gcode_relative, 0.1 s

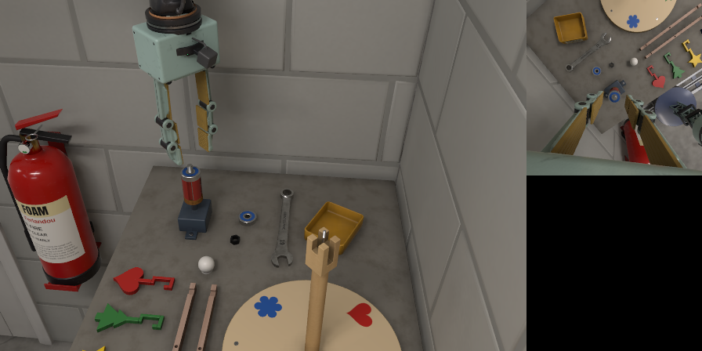R 698 394 209, 2 0 -100, -69 -73 -1, 56. Base. Camera 924 -375 756, -9 78 -62, 99 11 0

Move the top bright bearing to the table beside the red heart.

G91 G1 X-1.3 Y0.5 Z-14.8
